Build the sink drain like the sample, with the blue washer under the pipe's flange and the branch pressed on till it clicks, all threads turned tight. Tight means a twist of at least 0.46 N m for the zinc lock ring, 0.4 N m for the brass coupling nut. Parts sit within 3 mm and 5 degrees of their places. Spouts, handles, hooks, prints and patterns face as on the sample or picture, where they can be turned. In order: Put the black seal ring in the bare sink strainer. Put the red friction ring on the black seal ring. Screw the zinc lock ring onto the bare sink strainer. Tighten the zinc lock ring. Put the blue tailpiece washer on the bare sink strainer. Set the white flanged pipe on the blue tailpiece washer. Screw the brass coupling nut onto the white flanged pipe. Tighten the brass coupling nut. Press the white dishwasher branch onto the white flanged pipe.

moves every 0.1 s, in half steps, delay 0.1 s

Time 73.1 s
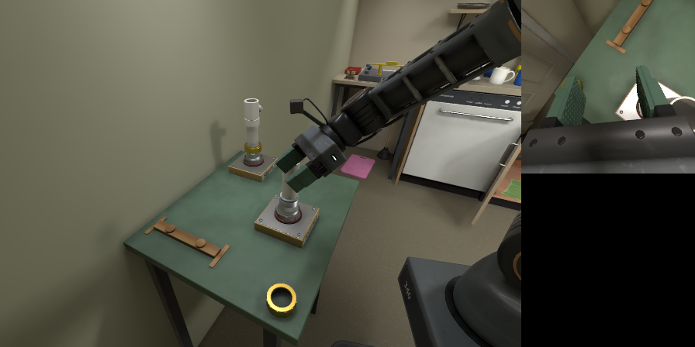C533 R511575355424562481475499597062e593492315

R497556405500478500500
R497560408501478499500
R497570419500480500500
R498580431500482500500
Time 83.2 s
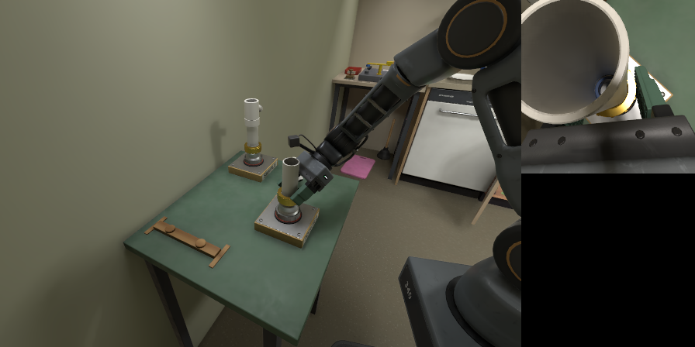C533 R516602380426562474467500594059e577507348

R497500506501578499500
R497500506501572499500
R499500504501560499500
R500500503501546499500
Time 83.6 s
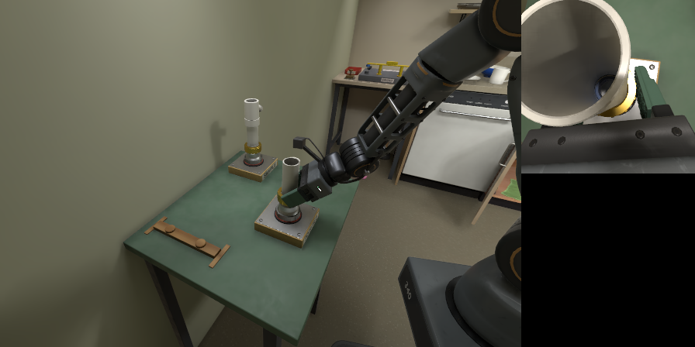C533 R516602381425563520525500597059e580500335

R500500503500526500500
hold
hold
R500500500
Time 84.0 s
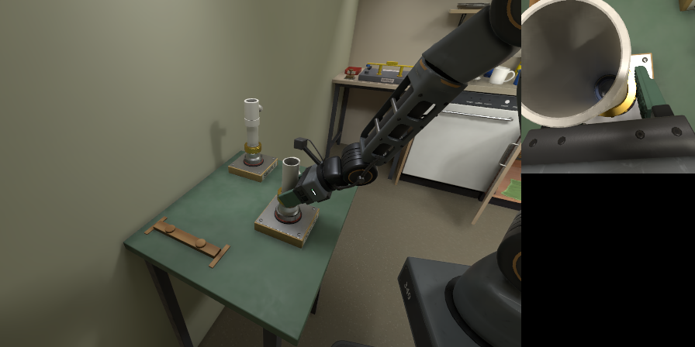C533 R516602381429563531541500591059e579499331

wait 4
R501500501500500500511
R500500500500496500500
R500500500500478500500
R499498499501458501500
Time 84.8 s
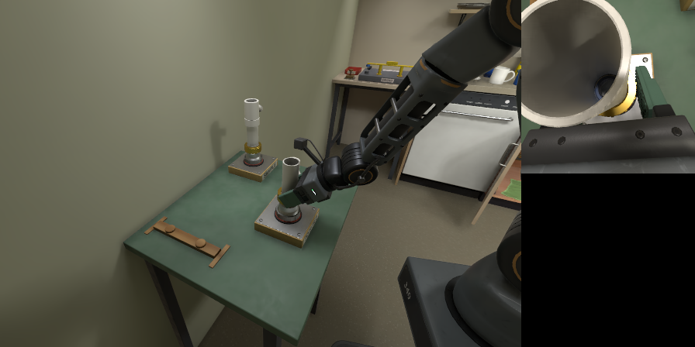C533 R516602381428563529538500593065e579499331

R496498499501442501500
R496500496500430500500
R498500496500422500500
R501500496500408500500
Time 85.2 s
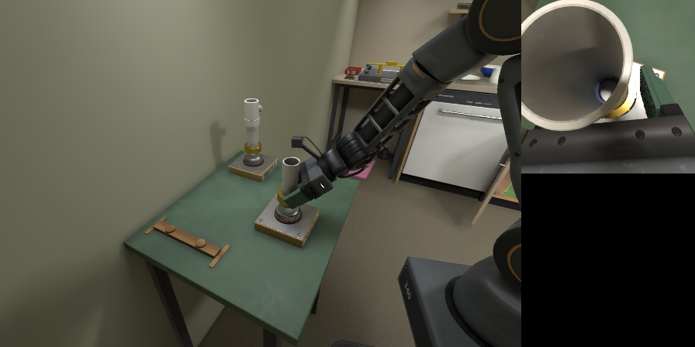C533 R515602380422563496494499600070e580502339

R504502493499394499500
R505502494499388499500
R505502494500386500500
R507502495500388500500
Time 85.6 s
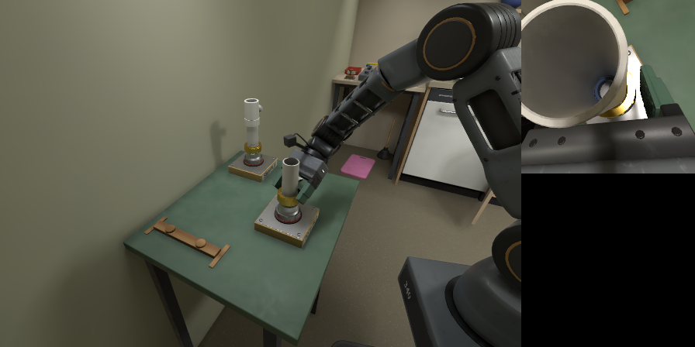C533 R516602379448563442425500566070e574512352

R506500497499388499500
R506500500499388499500
R506500500499392501486
R504498501499414501500
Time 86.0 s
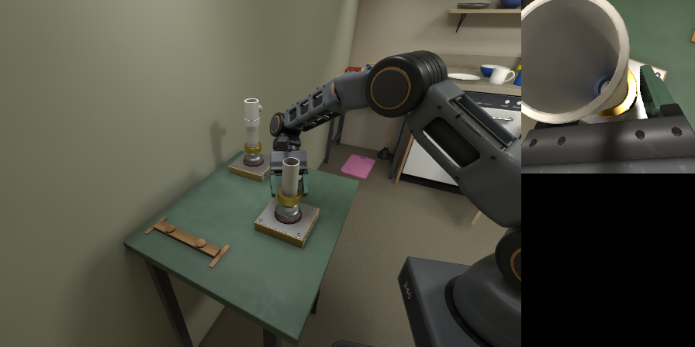C533 R517602379509563423401500489070e560528359

R501498501500444500500
R500500500500490500500
R500500497500534500500
R499500499500574500500
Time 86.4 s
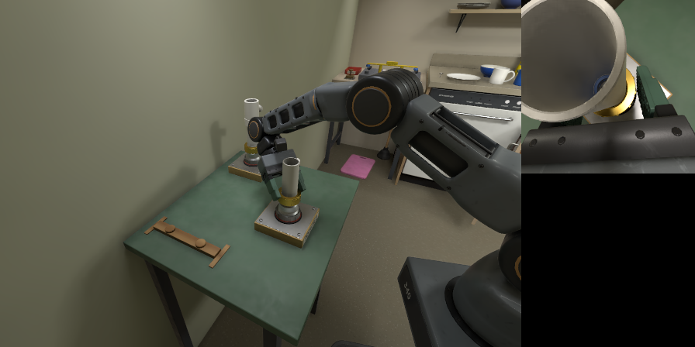C533 R517602379529563428407500462060e553535358

R496498499500600500500
R496498499500612500500
R494498500500612500500
R494498500500612500500
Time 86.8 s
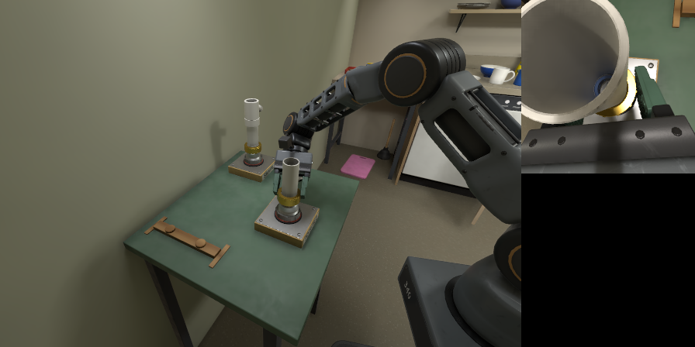C533 R517602379474563427406500534060e565524358

R493498502500612500500
R495498503500614500500
R493498505500610500500
R496498504501598499500
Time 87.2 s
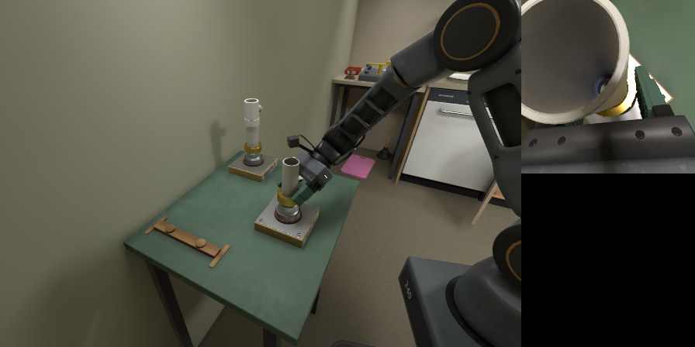C533 R516603380428562470462500593060e577508349

R496498504501584499500
R497498503500574500510
R499498504500564500500
R500498503501550499500
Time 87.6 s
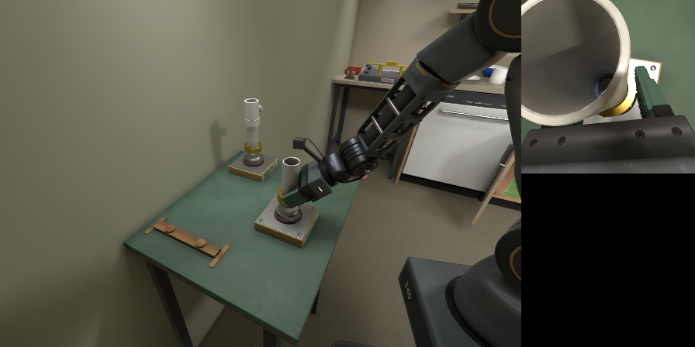C533 R516603381424562517522500598060e580501336

R500500500500510500500
R501500499500470500500
R500500500500444500500
R498500496500430500500
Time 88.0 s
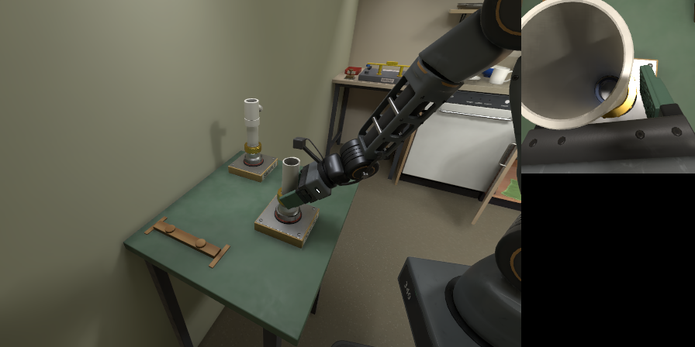C533 R515602381423562516520499598070e579500334

R500502494499422499500
R503502494499408499500
R505502494500394500500
R505502494500388500500
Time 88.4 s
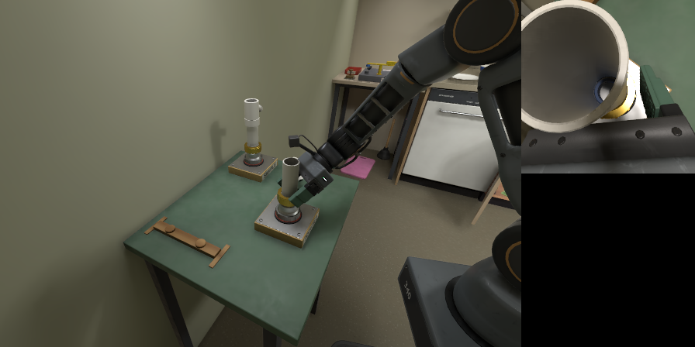C533 R515602380429563468459499591070e578506345

R505502494500388500500
R505502494500388500500
R506500497499388499500
R506500500499388499500
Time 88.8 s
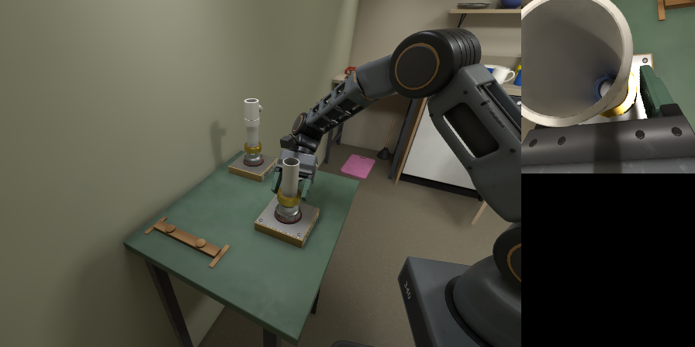C533 R517603379476563426405499530070e568520357

R506500500500392500487
R503498500499414501500
R501498499499442501500
R500500500500490500500
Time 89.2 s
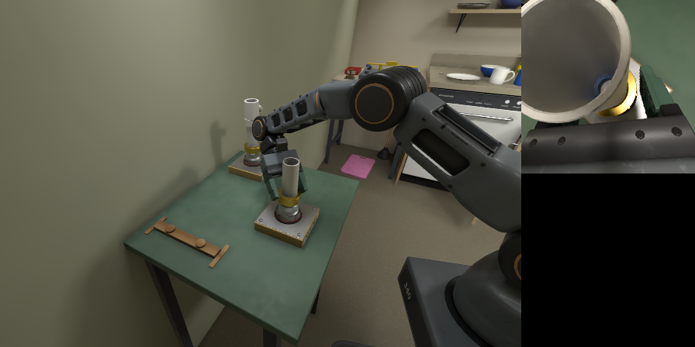C533 R517602379530563428408500461068e554534358

R500500500500534500500
R499500499500574500500
R496500499500600500500
R494500500500612500500
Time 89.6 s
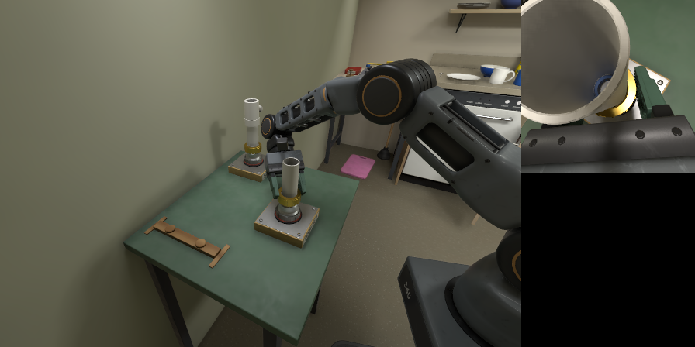C533 R517603379506563422400500492059e557531359

R494500500500616500500
R493500502500614500500
R494498503500614500500
R495498503501616499500
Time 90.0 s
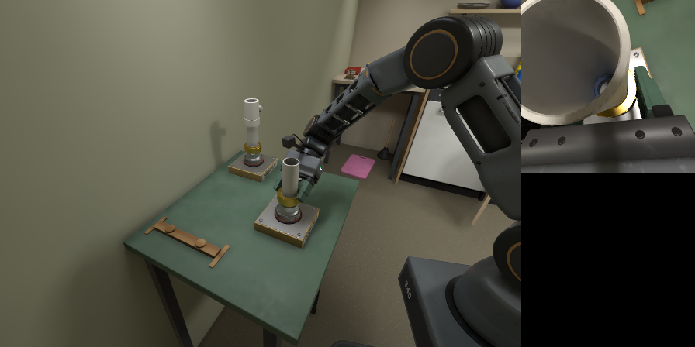C533 R516603379446562443427500568059e571516355

R496498504501612499500
R496498504500598500500
R499498504500584500500
R499498504500574500511
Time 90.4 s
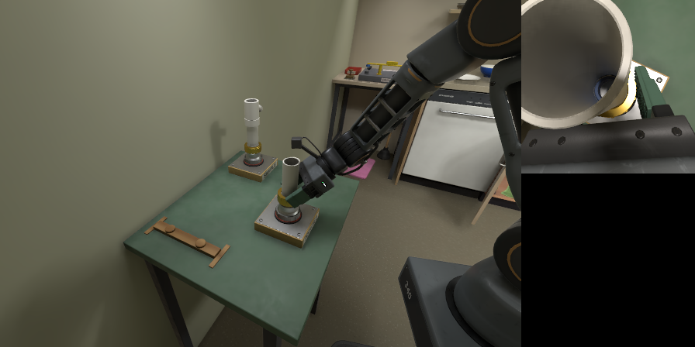C533 R515603380422562497495499600059e579503342

R500498503500566500500
R501500501499550499500
R506502500499510499500
R503500500500470500500
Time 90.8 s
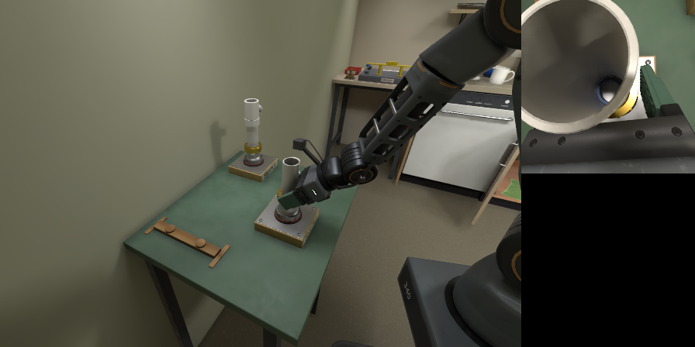C533 R515603380427563528536500593070e579499333

R499500501500444500500
R498500496500430500500
R501500496500422500500
R503502494499408499500
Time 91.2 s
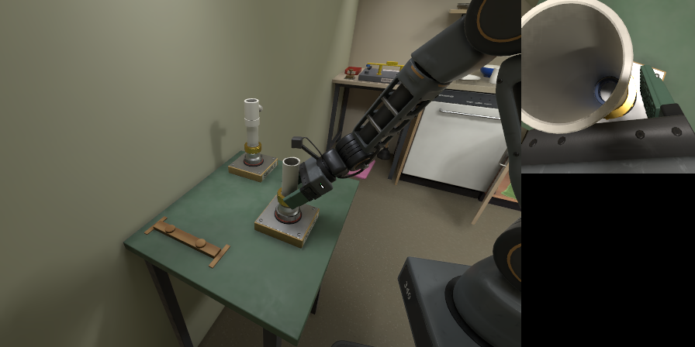C533 R515602380422562495493499600070e579502339

R504502493499394499500
R505502494500388500500
R507502495500388500500
R506502497500388500500
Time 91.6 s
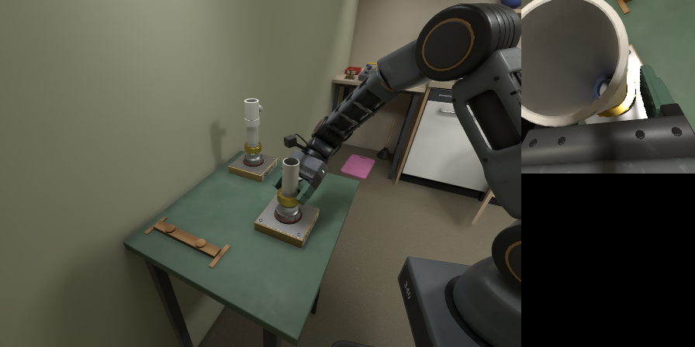C533 R516603379448563442425499566070e574512353

R506500497500388500500
R506500497500388500500
R504500498499392499486
R503498500499414499500
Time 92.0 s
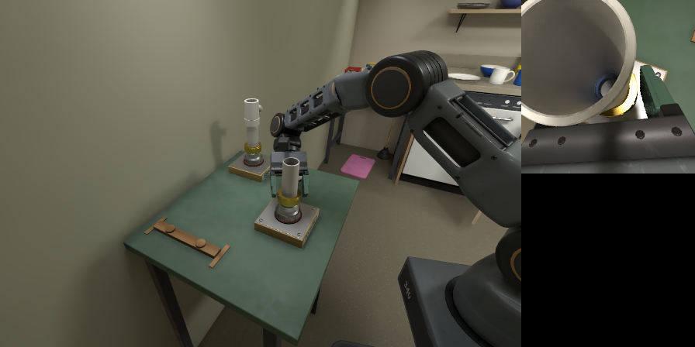C533 R517603379509563423401500488070e560528359

R501498501500440500500
R503498500500468500500
hold
hold
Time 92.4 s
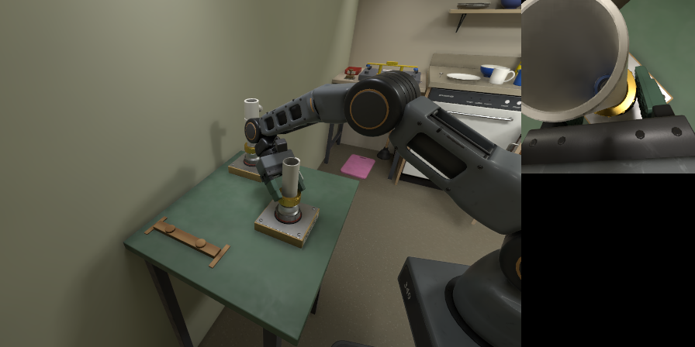C533 R518603379537563432412500452060e552536357

hold
hold
R500500500500522500500
R499500499500548500500
R497500497500576500500
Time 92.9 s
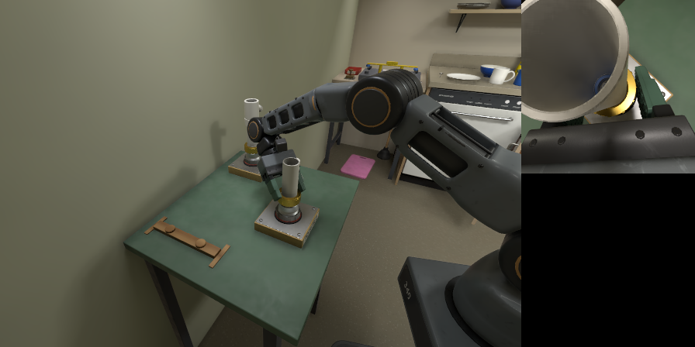C533 R517603379530563428407500462060e552535358

R496502499500600500500
R494500497500610500500
R494500500500612500500
R494500500500614500500
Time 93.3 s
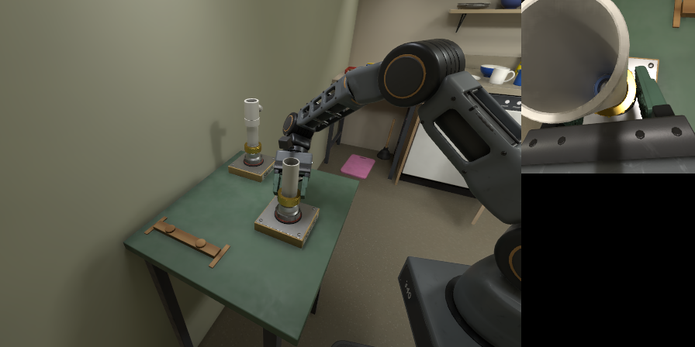C533 R517603379474563427406500533060e565524359

R493500502500614500500
R493500502500612500500
R495500503500610500500
R496500504501598499500
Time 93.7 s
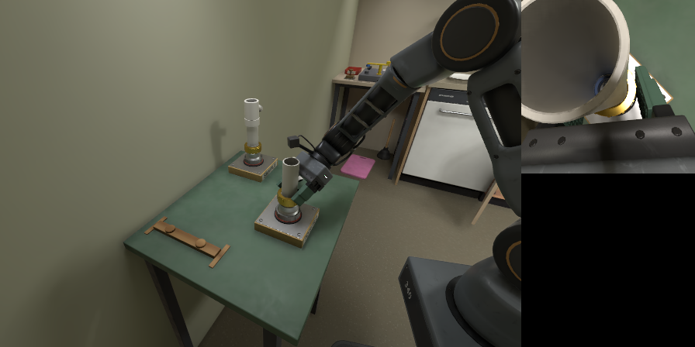C533 R516603380427562470462500593060e577509349

R497500503501582499500
R499500504500574500510
R500500503499564499500
R500500503500548497500
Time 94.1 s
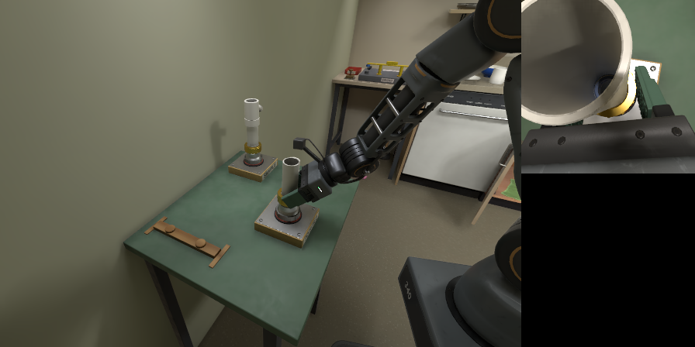C533 R516603381424562518522500598060e579501336

R501502501500510497500
R501500499500470500500
R499500499499444501500
R500500497499430501500
